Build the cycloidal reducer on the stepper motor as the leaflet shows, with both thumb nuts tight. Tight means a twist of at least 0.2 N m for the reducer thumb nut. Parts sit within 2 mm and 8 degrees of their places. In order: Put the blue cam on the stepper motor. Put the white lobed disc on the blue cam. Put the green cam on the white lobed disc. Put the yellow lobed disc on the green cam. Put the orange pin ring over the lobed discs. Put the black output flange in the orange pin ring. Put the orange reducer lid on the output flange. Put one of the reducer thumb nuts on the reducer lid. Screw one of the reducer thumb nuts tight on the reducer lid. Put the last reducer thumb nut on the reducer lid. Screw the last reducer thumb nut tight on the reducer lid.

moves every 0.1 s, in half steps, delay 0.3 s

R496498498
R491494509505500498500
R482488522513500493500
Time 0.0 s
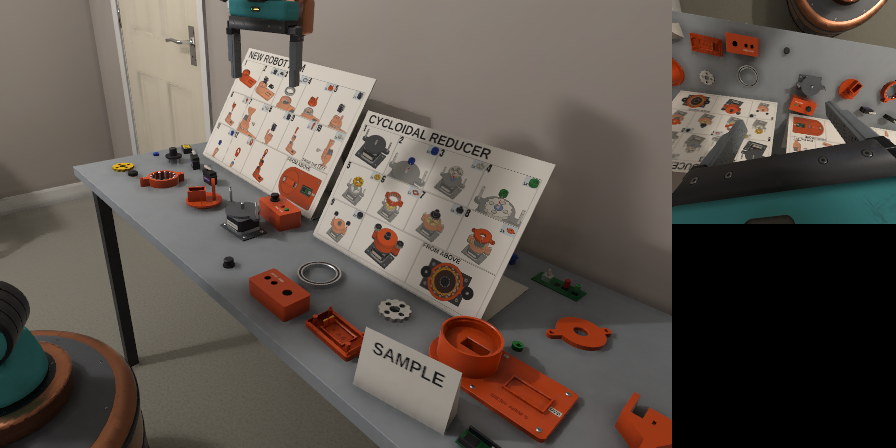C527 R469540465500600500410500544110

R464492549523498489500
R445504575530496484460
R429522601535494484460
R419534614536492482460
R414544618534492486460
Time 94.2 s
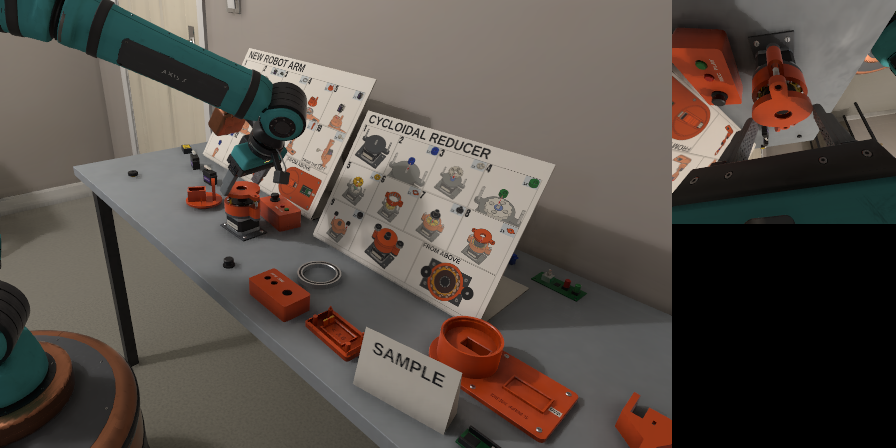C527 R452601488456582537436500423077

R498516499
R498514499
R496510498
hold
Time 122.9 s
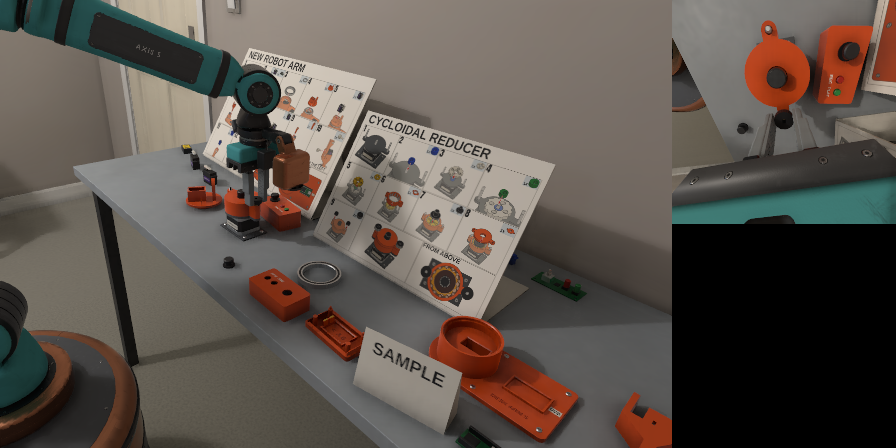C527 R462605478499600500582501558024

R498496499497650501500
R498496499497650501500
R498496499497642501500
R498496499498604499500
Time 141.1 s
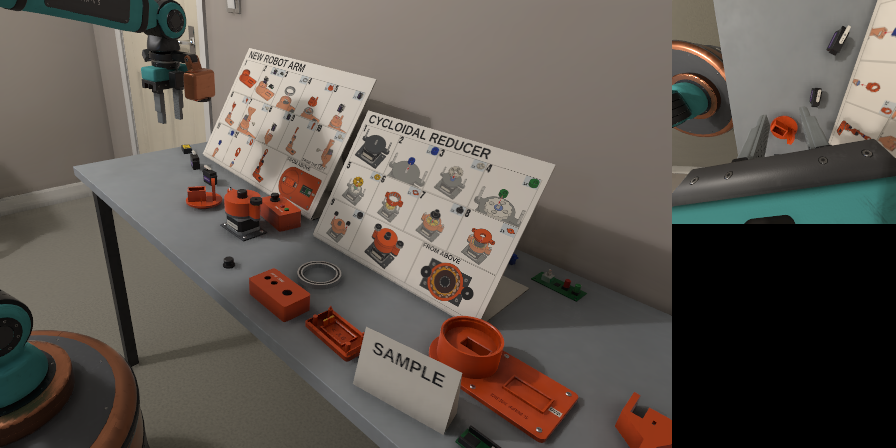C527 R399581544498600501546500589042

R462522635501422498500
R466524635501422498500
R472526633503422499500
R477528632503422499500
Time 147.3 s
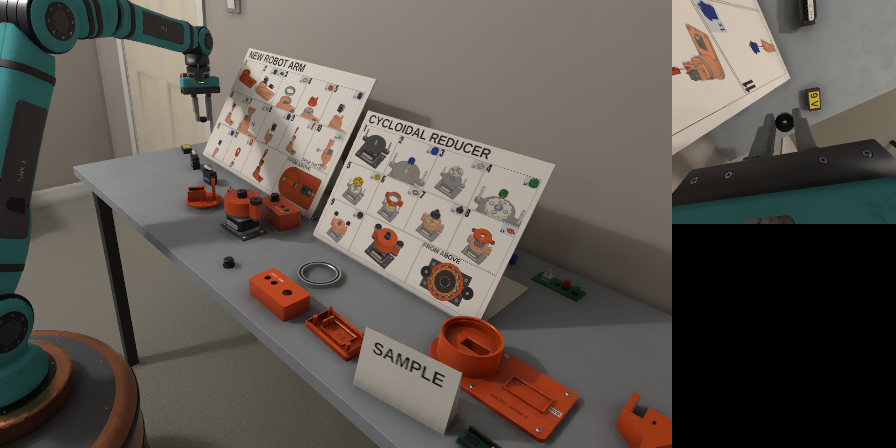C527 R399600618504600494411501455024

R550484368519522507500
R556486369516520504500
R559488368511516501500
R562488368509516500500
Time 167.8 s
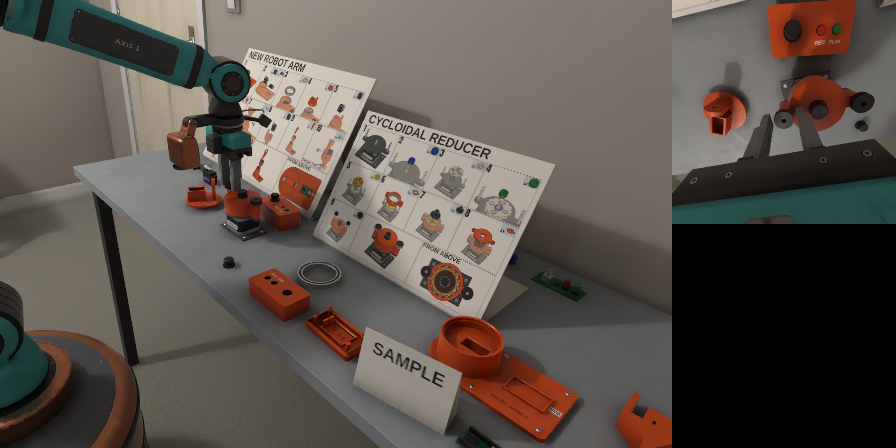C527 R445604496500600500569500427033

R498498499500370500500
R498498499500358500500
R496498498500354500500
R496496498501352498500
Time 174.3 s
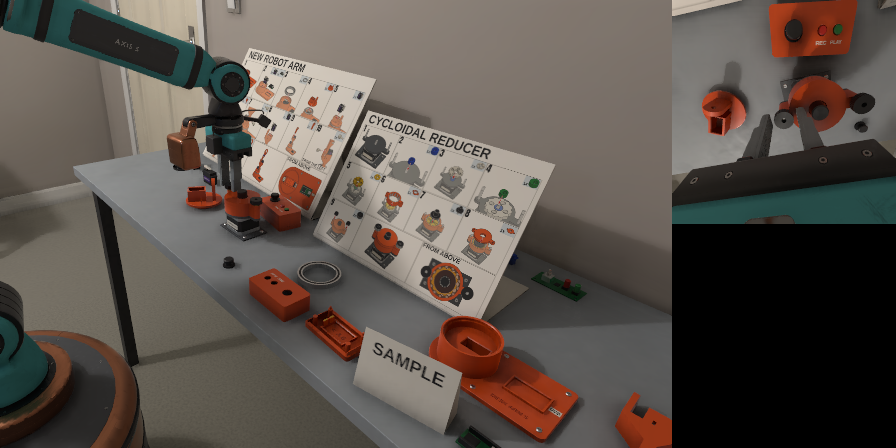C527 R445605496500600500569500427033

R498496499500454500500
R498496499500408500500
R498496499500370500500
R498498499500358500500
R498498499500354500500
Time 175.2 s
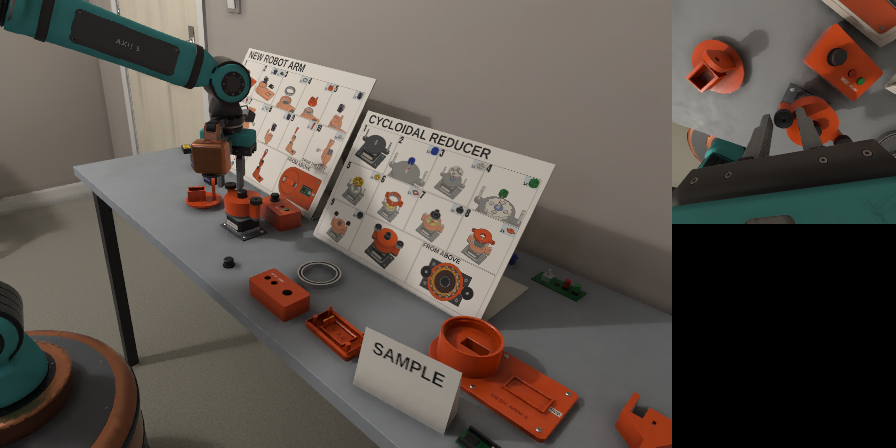C527 R445604496500600500600500497033

R498498499501352498500
R498498499500352500500
R498498499500352500500
R498496499500352500500
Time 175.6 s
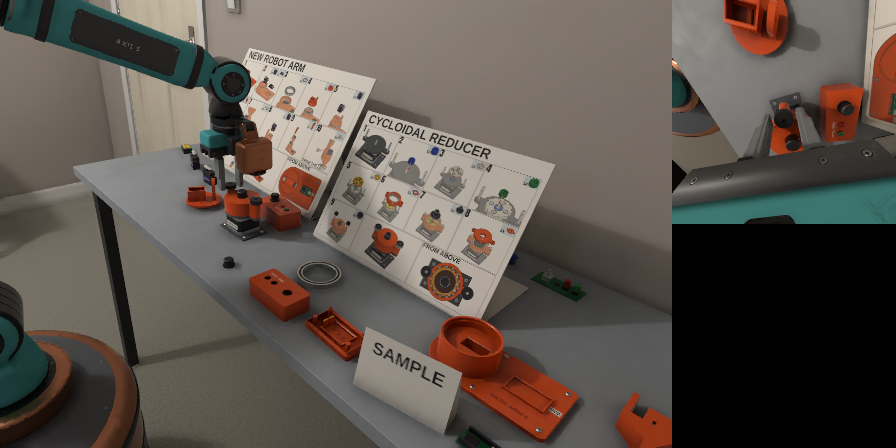C527 R445605496500600500563500578033

R498496499501352498500
R498496499501354498500
R498498499502354501500
R498498499500352500500
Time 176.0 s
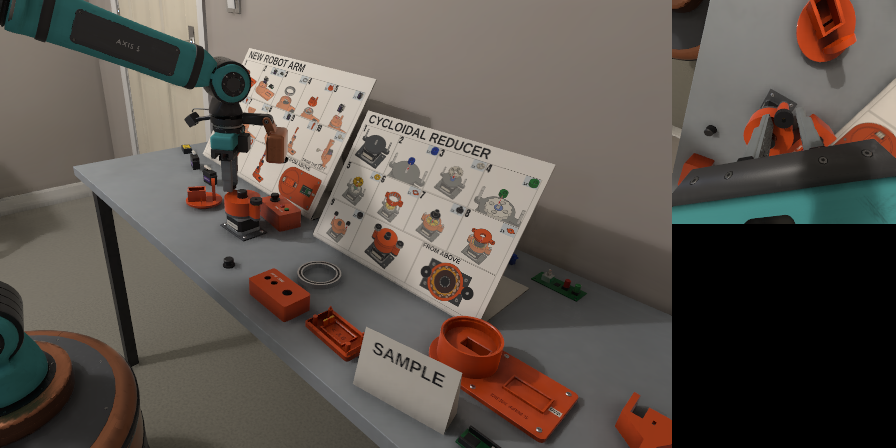C527 R445605496500600500495500600033

R498498499500352500500
R498498499500352500500
R498498499500352500500
R498498499500352500500
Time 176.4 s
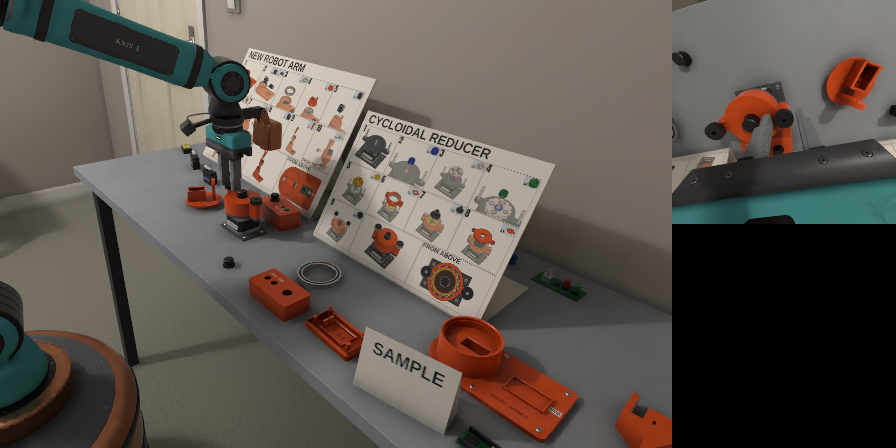C527 R445605496500600500424500565033

R498498499500352500500
R498496499500352500500
R498498499499354502500
R498498499499354502500
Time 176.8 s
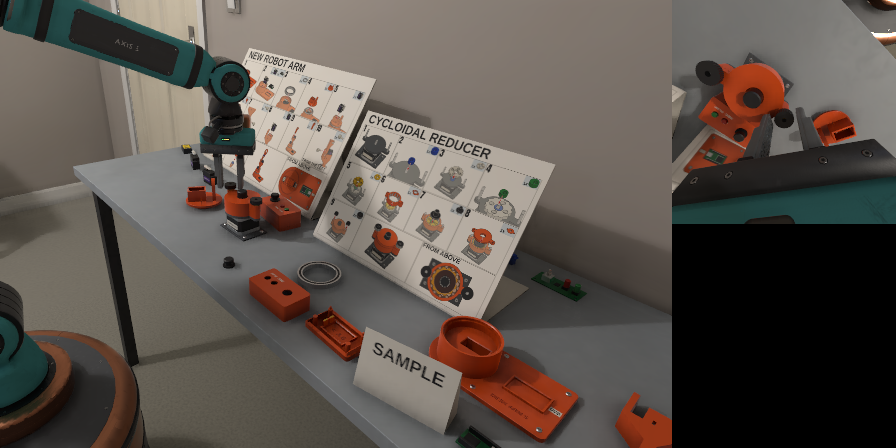C527 R445605496501600500401501488033

R498498499499360502500
R498498499500398500500
R498496499500442500500
hold
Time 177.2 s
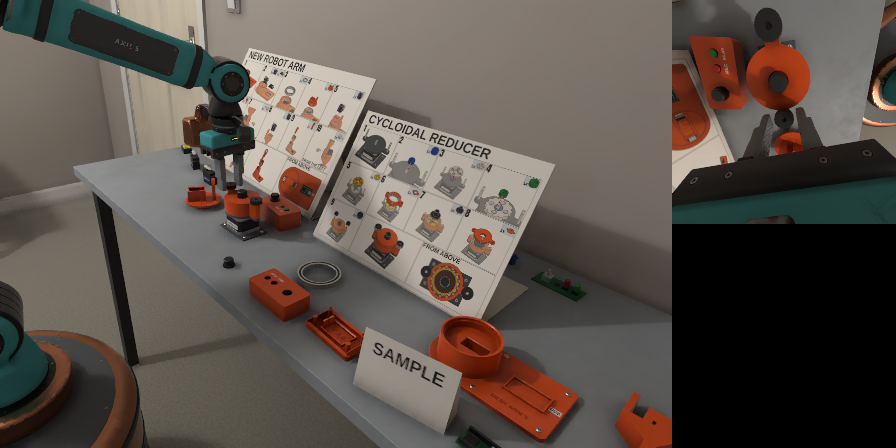C527 R445605496500600500449500414033

R498498499500494500467
hold
hold
R498498499
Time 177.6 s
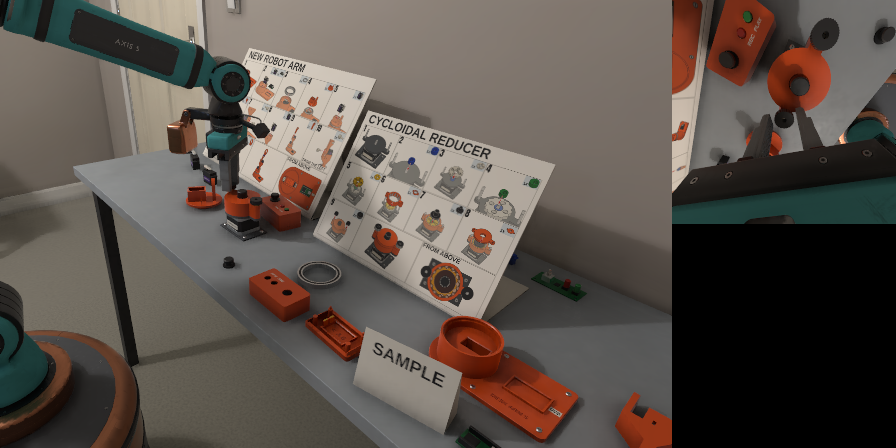C527 R445604496500600500482500402033

R498498499500508500500
R498498499500546500500
R498498499500590500500
R498498499500626500500
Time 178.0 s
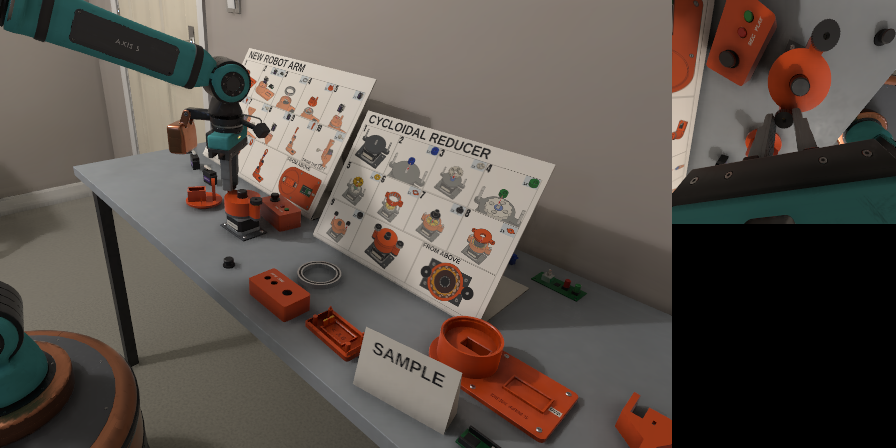C527 R445604496500600500482500402025

R498498499500640500500
R498498499500646500500
R498498499500646500500
R498498499500648500500
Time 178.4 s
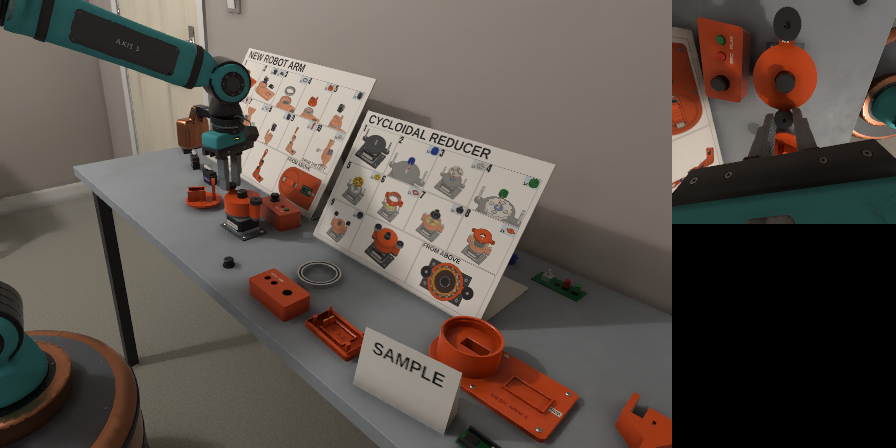C527 R445605496500600500439500421025

R498498499500648500500
R498498499500648500500
R498498499500648500500
R498498499500648500500
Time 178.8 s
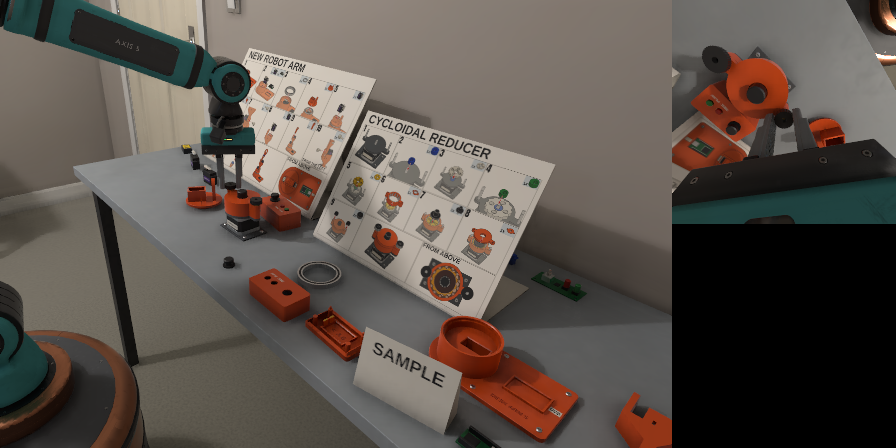C527 R445605496500600500400500490025

R498498499500648500500
R498498499500648500500
R498498499500648500500
R498498499500648500500
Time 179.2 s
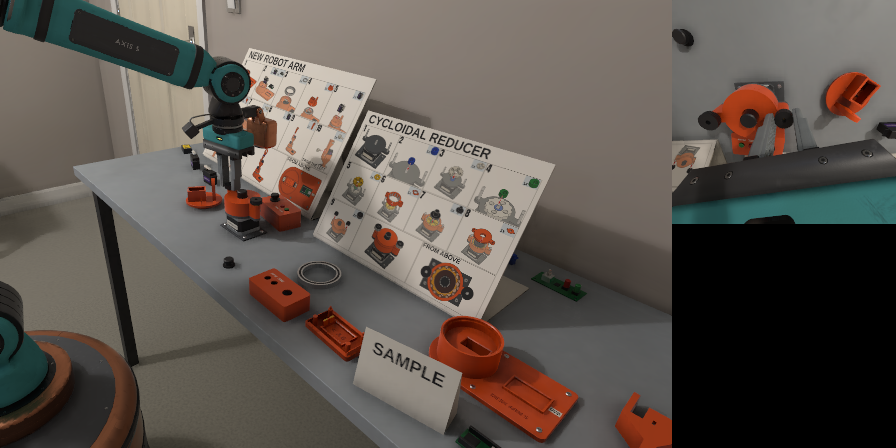C527 R445605496500600500432500574025

R498498499500646500500
R498496499500646500500
R498496499500648500500
R498496499500648500500
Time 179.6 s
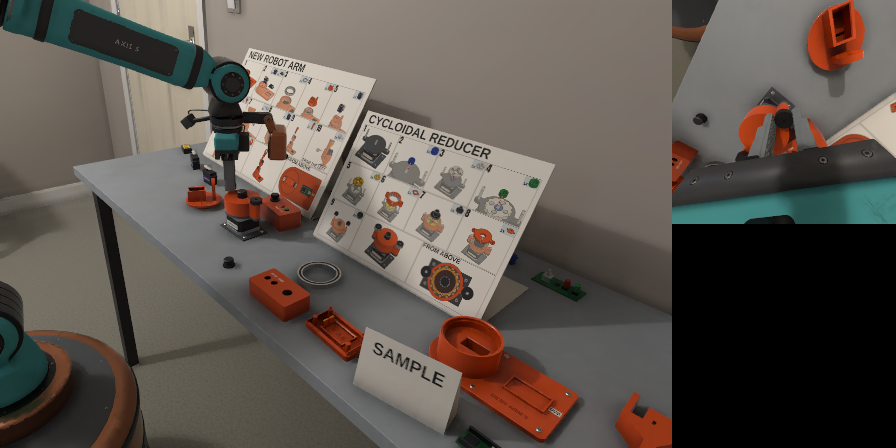C527 R445605496500600500498500600025

R499496497500648500500
R499496497500648500500
R499496497500648500500
R499496497500648500500
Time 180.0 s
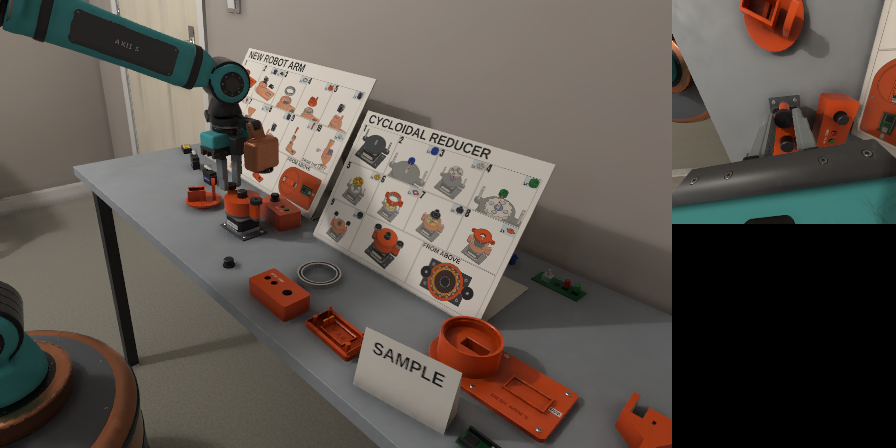C527 R445605496500600500578500562025

R499496497500648500500
R498496499500648500500
R498496499499640502500
R498496499500602500500
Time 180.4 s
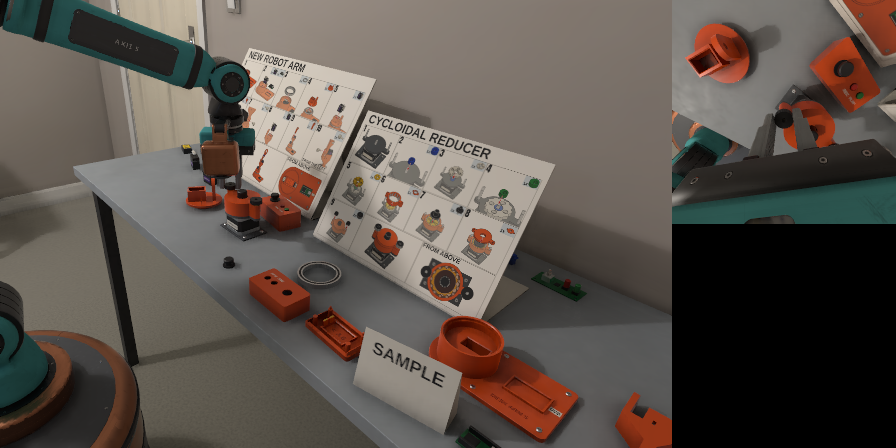C527 R445605496500600500600500495025

R498496499500558500510
R498496499500522500508
hold
R498498499
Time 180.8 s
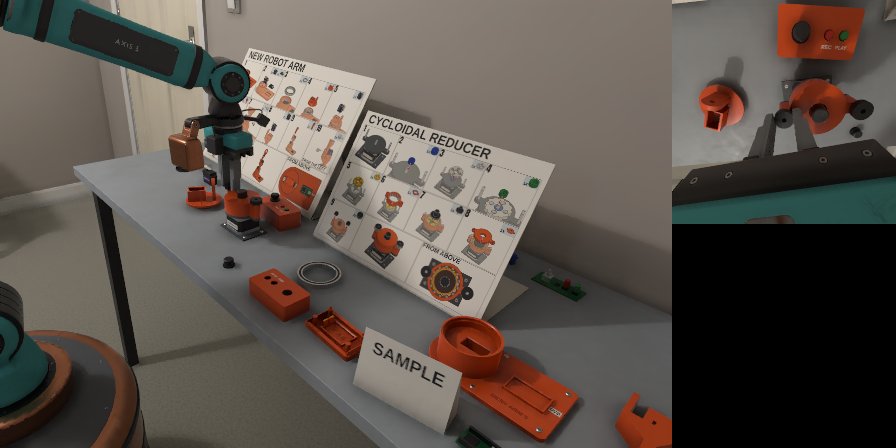C527 R445605496501600500573499431025

hold
hold
R498498499500454500500
R498498499500406500500
R498498499500368500500
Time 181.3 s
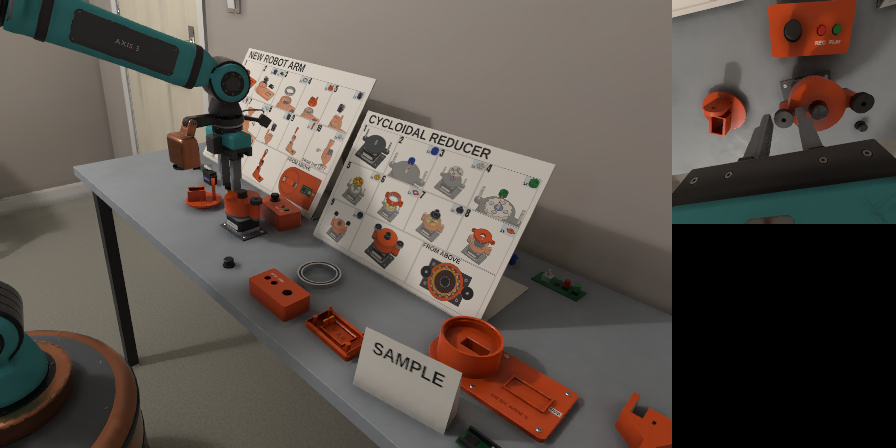C527 R445604496500600500569500427033

R498498499500354500500
R498498499500352500500
R498498499500350500500
R496496498500350500500
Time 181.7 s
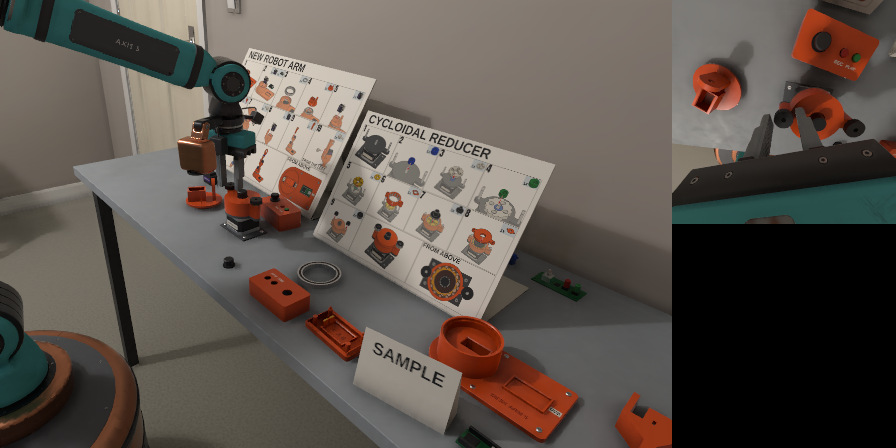C527 R445605496500600500595500468033

R496496498500350500500
R496496498501350498500
R498498499501350498500
R498498499501350498500
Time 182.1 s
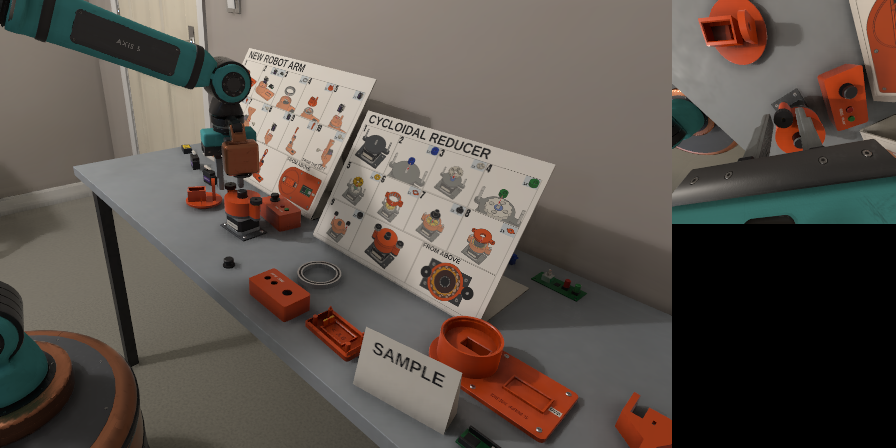C527 R445605496500600500587500549033

R498498499500350500500
R498498499500350500500
R498498499500350500500
R498498499502350501500
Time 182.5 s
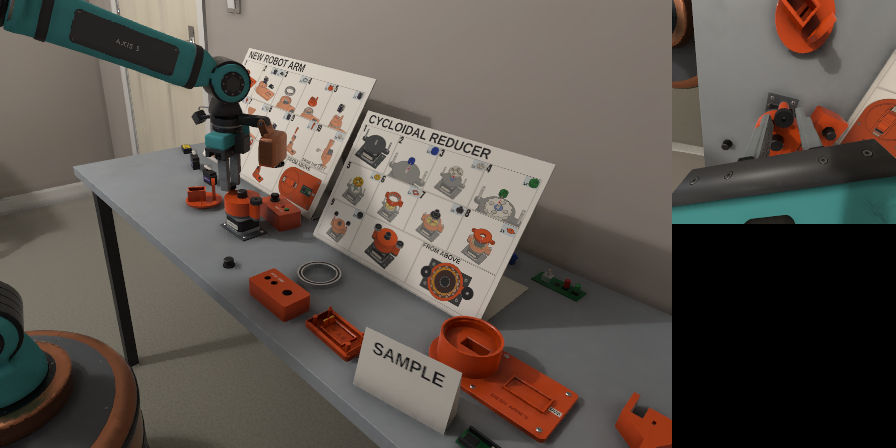C527 R445605496500600500523500597033

R498498499502350501500
R498498499502350501500
R498498499501350498500
R498496499501350498500
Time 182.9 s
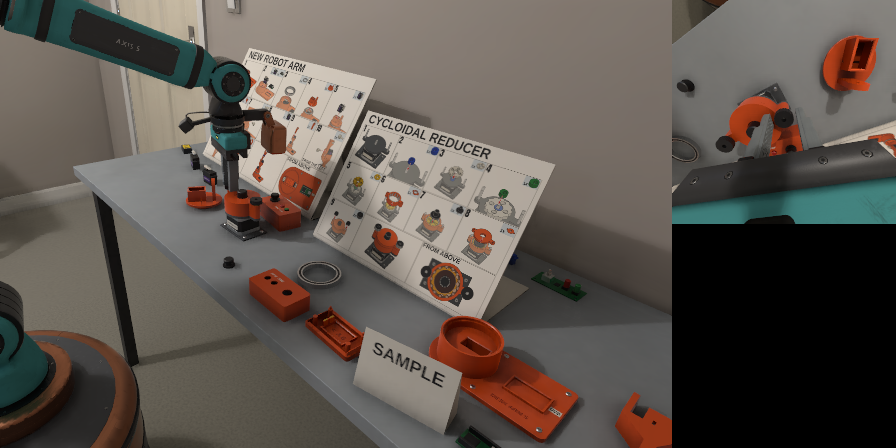C527 R445605496500600500435500576033

R498496499500350500500
R498496499500350500500
R498498499500350500500
R498498499500350500500
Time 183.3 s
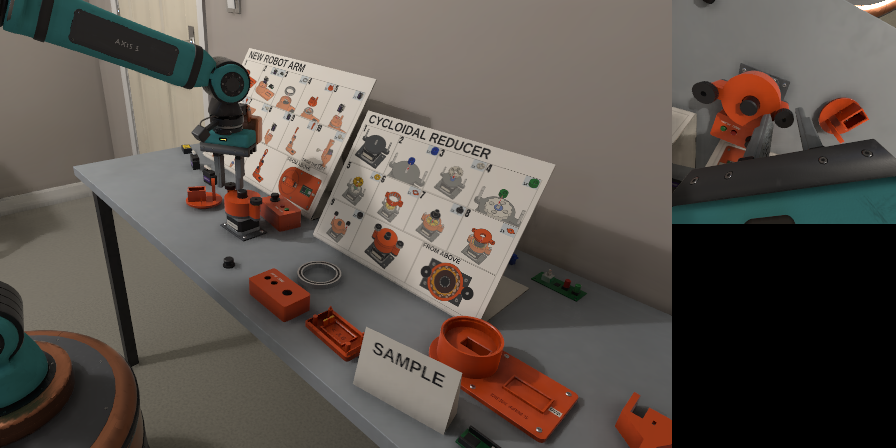C527 R445604496501600500400501502033

R498498499500350500500
R498498499500350500500
R498498499500350500500
R498498499500350500500
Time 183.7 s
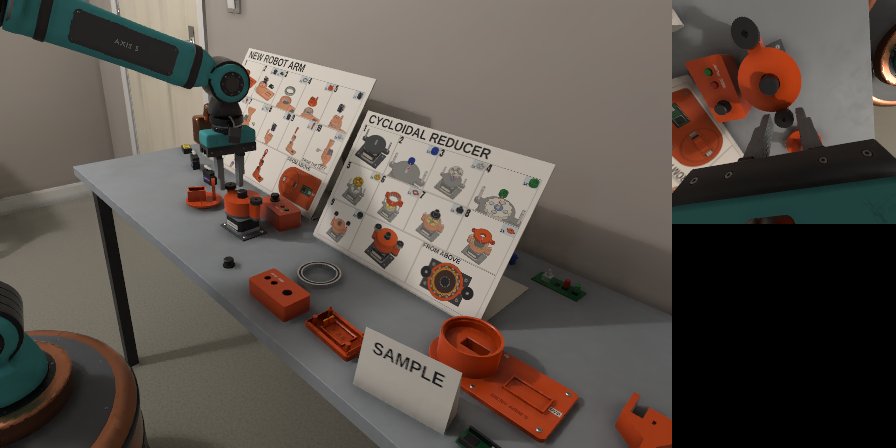C527 R445604496501600500424501435033

R498498499498358499500
R498498499498398499500
R498498499498442499500
hold
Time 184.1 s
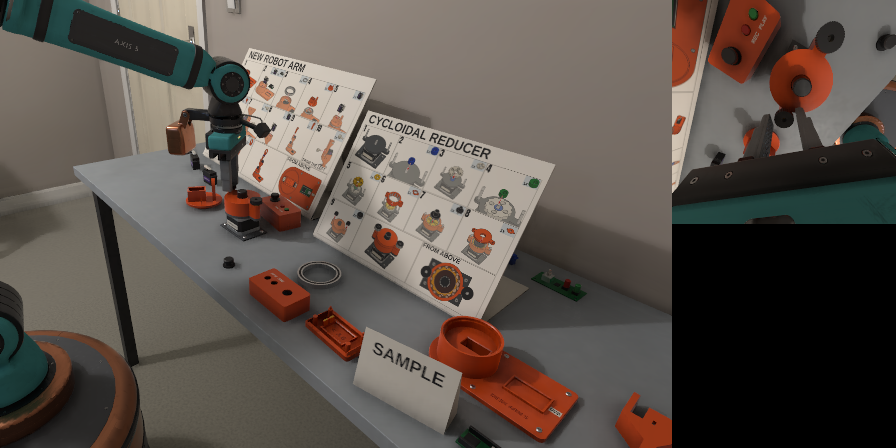C527 R445605496500600501497501400033

R498498499500494500467
hold
hold
hold
